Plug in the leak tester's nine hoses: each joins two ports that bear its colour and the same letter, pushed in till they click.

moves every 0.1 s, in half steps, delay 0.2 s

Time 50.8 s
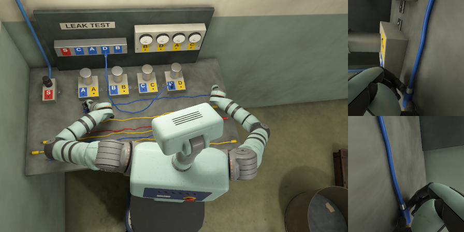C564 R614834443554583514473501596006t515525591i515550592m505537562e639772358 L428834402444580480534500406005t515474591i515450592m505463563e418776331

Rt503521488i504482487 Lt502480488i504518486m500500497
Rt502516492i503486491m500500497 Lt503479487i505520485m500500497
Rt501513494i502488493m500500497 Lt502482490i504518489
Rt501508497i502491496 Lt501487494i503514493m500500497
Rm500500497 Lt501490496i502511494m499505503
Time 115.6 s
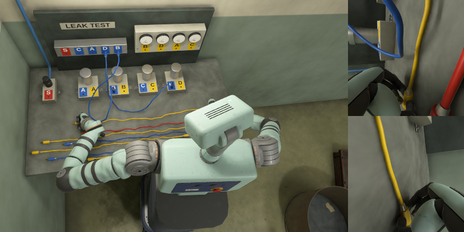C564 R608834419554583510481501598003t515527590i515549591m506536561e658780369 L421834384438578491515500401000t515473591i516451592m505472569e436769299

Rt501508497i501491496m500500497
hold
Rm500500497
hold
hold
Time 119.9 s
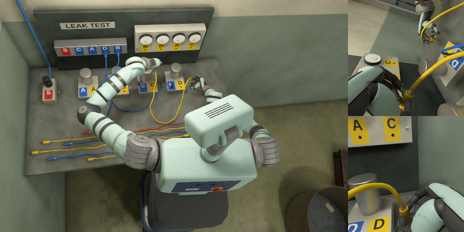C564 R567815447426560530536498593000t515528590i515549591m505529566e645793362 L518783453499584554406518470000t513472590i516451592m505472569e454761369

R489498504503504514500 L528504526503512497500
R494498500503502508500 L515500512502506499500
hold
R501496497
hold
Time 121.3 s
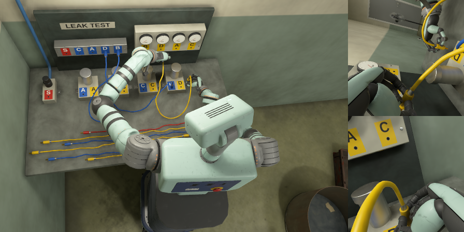C564 R563815450419548535540501592000t515528590i515549592m505529566e641796360 L526785462508583555404521483000t513472590i516451592m505472569e461762375

R473500484496500495500 L498490507489494493500
R470502481494500494500 L499490509487492494500
R473502482494502494500 L498490511489492493500
R480502486 L498492513492494494500
R489506491499500498500 L498494513495496497500
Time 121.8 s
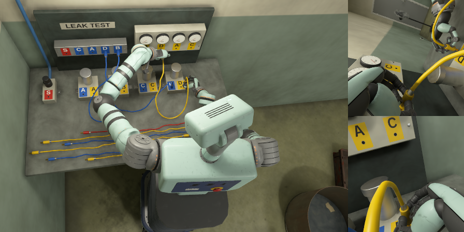C564 R557816446422553533541503591000t515528590i515549592m505529566e635798359 L526784464510588547406524476000t513472590i516451592m505472569e463759377

R496514495 L498494513
R501516496 L498494513
R501512497 L499496511
R501506497 L500496506
hold
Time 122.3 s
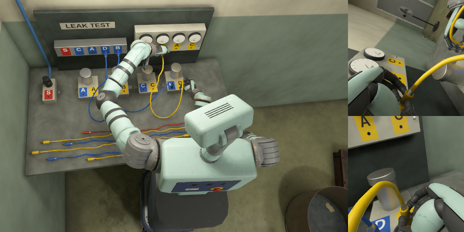C564 R555819445423554533541503591000t514528590i515549592m505529566e633799358 L525783468511589544407525473000t513472590i516451592m505472569e466758380

hold
hold
hold
hold
hold
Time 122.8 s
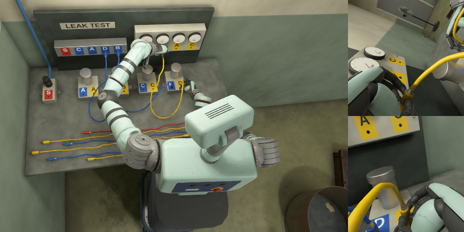C564 R555819445423554533541503591000t514528590i515550592m505529566e633799358 L525783468511589545407525473000t514472590i516451592m505472569e467758380

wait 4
R501504497 L497496503500502500500
R502506499 L496496508501506502500
R501510502502498499500 L496498512502508506500
R499514504505494496500e505494509 L496500514502508506500
R501512502505496496500e506494506 L498500511
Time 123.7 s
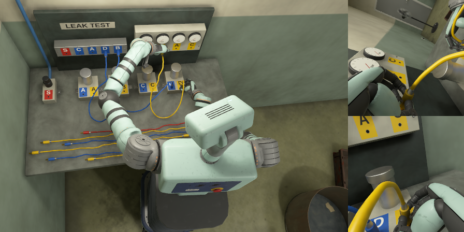C564 R555820445423554533541503591000t515528589i515550592m505529566e633799358 L525783469511589545406524476000t514472590i516451592m505472569e467758381

hold
L496500508500500500500
hold
hold
hold
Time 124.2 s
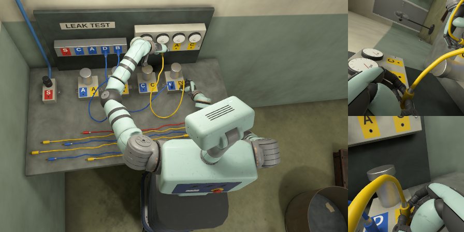C564 R555821445423554533539499592000t516528589i515549591m505529566e634798359 L525783470511589545405523479000t515472590i516451592m505472569e470757382

hold
hold
R498504501500498494500
R497502499504494486500
R500506500510490486500 L497500510
R501514502512488492500 L498502511
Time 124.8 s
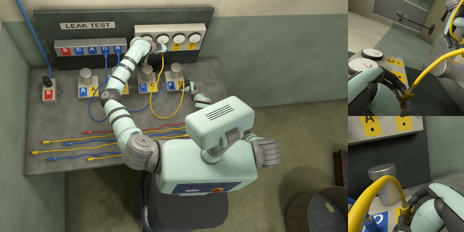C564 R555821445424557533538497593000t516528589i515549591m505529566e634798359 L525783470511589545405523479000t515472590i516451592m505472569e470757382

R503514501507492496500
hold
R501506502496504501500 L497500510
R501504502492506503500 L498500507
R501502502491506503500 L498498507
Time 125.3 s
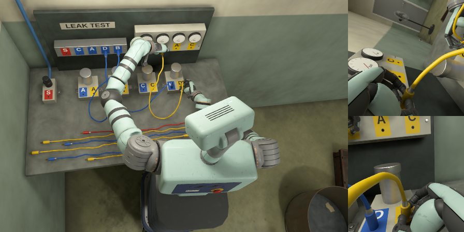C564 R555822445426559532532490594000t517528589i515549591m505529566e635797360 L525784470511589545405523479000t516472589i516451592m505472569e470757382

R501502502492506503500
R500502500494504502500
hold
hold
R502498499497502499500t500506498i501493497m500500501 L499496498t501484492i503516490
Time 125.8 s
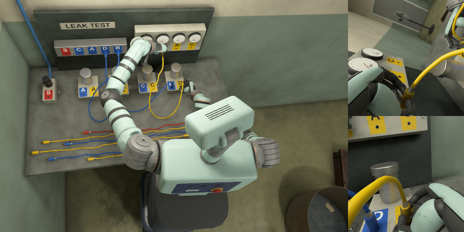C564 R555822445426559532536495593000t516528589i515549591m505529566e634797360 L525784470511589545405522479000t516472589i516451592m505472569e470757382

R502492499496504499500t500502499i500497499 L501496491t500494497i501506497
R503482497497504503500t500499500i500501500m500500499 L503496484501504502500t500501500i501500500
R505472496498504507500t500499500m500500499 L502496476501506502500t501501500i500499500
R506464494499504511500t501499500i500502500 L504496469501506504500t501502500i500499500
R506466494499502511500t500498500i500502500e510498503 L506494468501506504500t501502499i500498499
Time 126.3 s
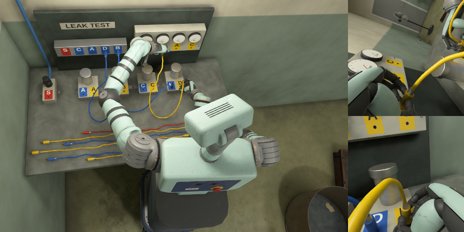C564 R555821445426559532538498592000t515527590i515550592m505528566e634798360 L525784469511589545404522480000t514473590i516450593m505472569e468757381

R505478496t500497500i500504499m500501500e506496506 L504494480t500504500i499495499m500498498
Rt499499500m500503499e501498504 L502498493500502500500t500502500i499496499m500495496
R500498500m500505499 Lt499501501m500494496
Rt499500501m500504500 Lm500496499
Rm500504500 Lm500497499
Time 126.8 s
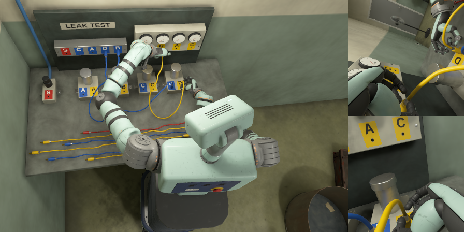C564 R556815444423555532539501592006t515524590i515555591m505531564e636798359 L525783464511589545403520484008t515477590i515445592m505468565e465758379

Rm500503499 Lm500497498
L503494497m500499500
L503494497m500499500
Rm500501499 Lm500499499
Lm500499499
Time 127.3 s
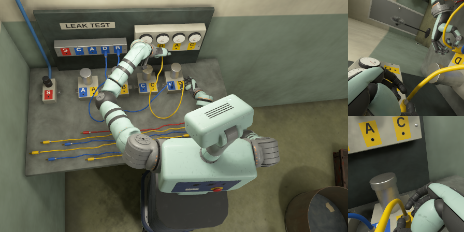C564 R556815444423555532539501592009t515524591i515555591m505536563e636798359 L526783464511589545403520484010t515477590i515445591m505465563e465758379

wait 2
R504498499t500505500i500496501 L501498497t500495500i500505500
R506498500502502499500 L501500497
Ri500495500 L501500497499502503500i500505500
Rt500498500i501495500 Li501505500
Rt500496500i501495500 L502496499500500500500t500499500i501505500
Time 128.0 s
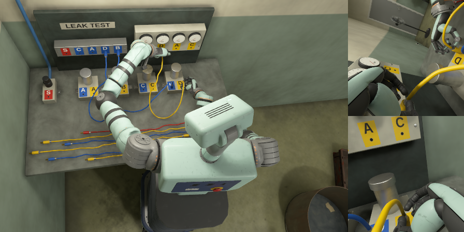C564 R556815445424555533540500592004t515527591i515552592m505536562e636798359 L526784464511589545403520484004t515473590i515448592m505464562e465758379

Ri501495500 Lt500499500i501505500
Ri500495500 Lt500502500i500505500
Rt500500499 Lt500501500i500501500
Rt500505498i500497498m500500499 Lt501494498i501505497m500500499
Rt500502500i500497499m501500500 Lt501488495i502510494m500500497
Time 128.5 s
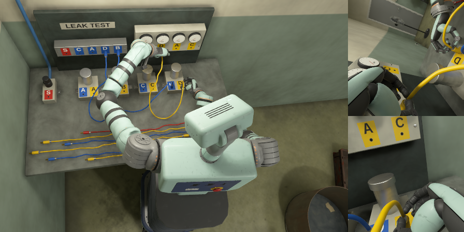C564 R556815445424555534540500592004t515524591i516545592m505536562e635798359 L526783464511589544403520484001t515473591i516455592m505464562e465758379

Rt500502501 Lt501486493i502512492
Rt500504498i501495497m500500499 Lt501486493i502512492m500500497
Rt501510495i502490493m500500498 Lm500500497
Rt501514493i503486491m500500497 Lt501488494i502511493
Rm500500497 Lt501492496i501508495m500500497
Rm500500497 Lt501494497i501506496
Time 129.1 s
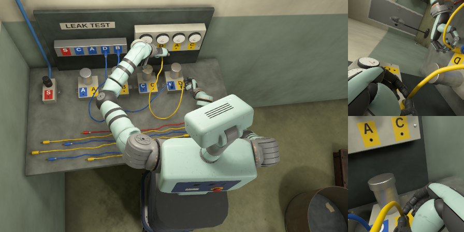C564 R556815445424555534540500592001t515526590i516544592m506536561e636798359 L526784464511589544403520484000t515470590i516455592m505464558e465758379

Rt502515493i503486490m500500497 Lm500500497
R500500500 L502494499
R498502501m500500497 L503490501
R499508503 L501494508t500492497i501507496m500499499
R500516506 L497500516t500491496i501508495
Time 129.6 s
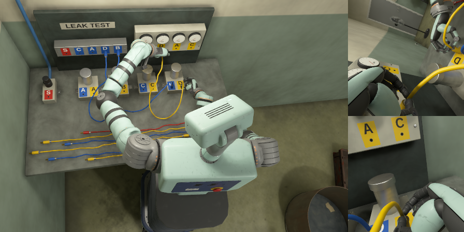C564 R556815445424555534540500592001t515526591i516543592m506536556e635798359 L526783464511589544403520484000t515471590i516455592m505464554e466758380

R501522508m500501498 L495502523t501490495i502510494m500499499
R501524510 L493504528t500489494i502511493
R502528512 L491508530t499488494i502512492
R501534515 L489508535t500486494i503513492
hold
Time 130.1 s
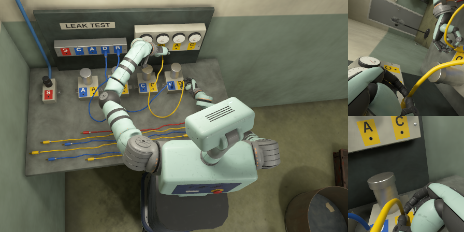C564 R556817445423554534540499592000t516527589i516543592m506537553e634797360 L526783466511589545403520485000t517471590i516455592m505463553e469757381

Lt499487494
R502524506e505502496 L494504521
R503516501 L498500511
R501510497 L499498504
R503504495 L500494500
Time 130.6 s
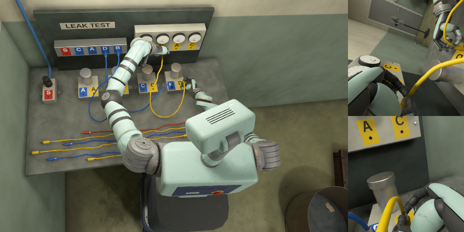C564 R556817446423554534540499592000t516527589i516542591m506537553e634797361 L525783467511589545403520485000t517470589i516455591m505462553e470757382

R503504495 L501494497
hold
hold
hold
hold
hold
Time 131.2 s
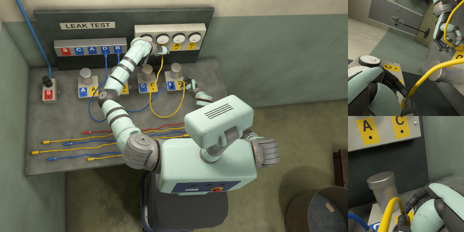C564 R556817446424555534540500592000t516528589i516543592m506537553e635797360 L525783466511589545403520484000t516470590i516455592m505463553e467757381

R501498496
R501494496
R501502497 L501498502
R502512499 L502500506
R504522501 L501500508
R505528503 L501502510
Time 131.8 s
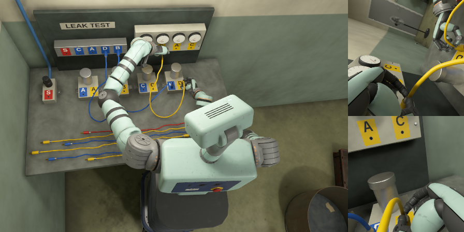C564 R556816445424555534540500592000t516528590i516543592m506537553e635798359 L525783466511589544403520484000t516470590i516455592m505463553e467757381

R505528503
hold
hold
hold
R506512498 L500500506
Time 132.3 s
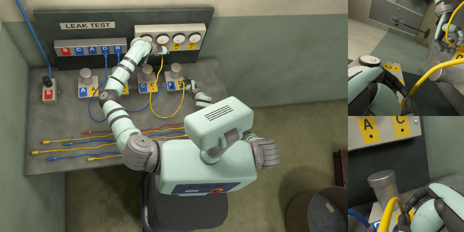C564 R556818445423554534540499592000t516528589i516543591m506537553e634798359 L526783467511589545403520485000t517470590i516455592m505463553e469757381

R506506498 L501498504
R505500496498500501500 L501496502
R505496496 L500496500
hold
R503498497
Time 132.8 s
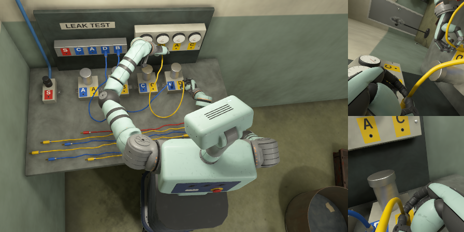C564 R556817445423555533540500592000t516528590i516543592m506537553e635798359 L525783467511589544403520485000t517470590i516455592m505463553e467757381

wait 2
R503496497 L502496499
R505494496t500508496i502493493m500500502 L501494497t499492496i501507494m500500502
R518488492t499499500i500505498m500500505e519496500 L501486491t498501499i500495498m500500504
R533480485t499493501i499514499m500499508e536494494 L501474483t498508501i499488500m500502507
R551464476t498492501i498514500e551492487 L501462466t498510501i499487500m500501507
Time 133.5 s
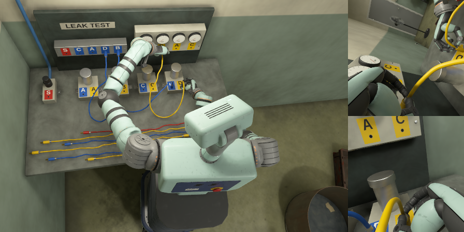C564 R556817445423555533540500592000t516528590i516543592m506537553e635798359 L525783466511589544403520484000t516470590i516455592m505463553e467757381

R562454471499500498500t499493501m500500505e561486486 L502460451t499508501
R574458469499498490500t499497500i499504500e572476488 L500466437501494502500i499496500m500499503
R584468467495496480500t500500499e580466492 L497476429499488503500t500501500
R587484470493496473500e581458496 L490488438497480503500i500501500
R588500472491494467500 L484494453497474505500
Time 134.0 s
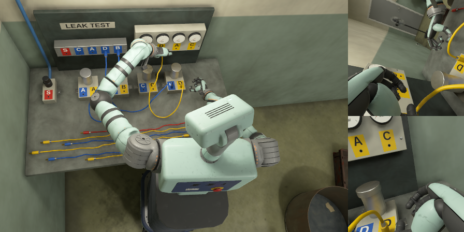C564 R573808438426559532539499592015t514520591i514558592m506537562e654793355 L525774454508589545404519481015t514480591i514441592m505464562e455754374

R588506474490494465500 L483498462498472507500
R590506474490494463500 L484500465498470507500
R590504472490494463500 L482500466499470504500
R588504472490494465500e556442490 L480500467499470504500
R586506473490496465500e552440491 L480502467498470507500
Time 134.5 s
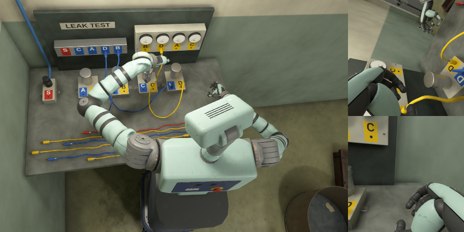C564 R598809431447582523534495594014t514521590i514558591m506537563e673780352 L520774443492589544411514457015t514480591i514442592m505463562e447751367

R588508472490496463500 L481502468498470507500
R586508473490494463500 L482504470498470507500
R586506473490494463500 L480506473498470507500
R586506473490496465500 L478510474497470505500
R586506473490496465500 L479512475497470505500
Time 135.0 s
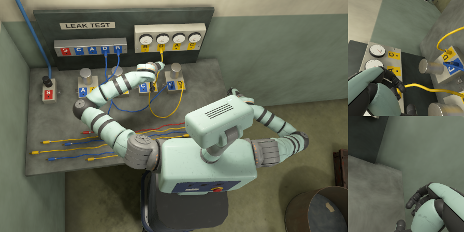C564 R620812424473595515527493596014t514521590i514558591m506537563e684767348 L515775435477589540424509435015t514480591i514442592m505463562e445750366

R586508473490494463500 L480514477500470506500
R586508473490494463500 L478516480500470506500
R585508471490496465500 L477520482498470507500
R585508471490496465500 L478520484498470507500
R586508473490494463500e512460485 L478524484498470507500
